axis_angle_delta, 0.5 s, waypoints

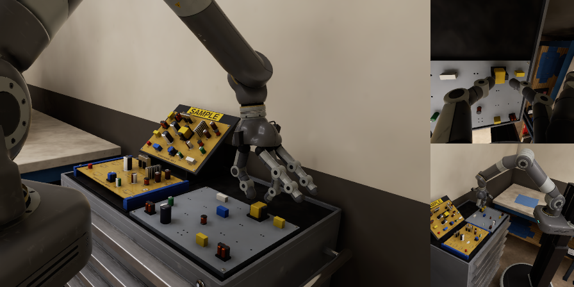R 574 -245 65, -10 -18 -98, -48 -85 21, 29, tips 0 -27 176, 30 125 157, 0 25 178, -30 125 157. Base. Camera -177 -329 378, 93 25 -26, 27 -96 5

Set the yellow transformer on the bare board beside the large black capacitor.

position: 0.0 0.0 0.0; gripper: 4.9; thumb: 0.0 -1.0 0.0; index: 0.0 0.0 0.0; middle: 0.0 1.0 0.0; ring: 0.0 0.0 0.0
base: 0.0 0.0 0.0
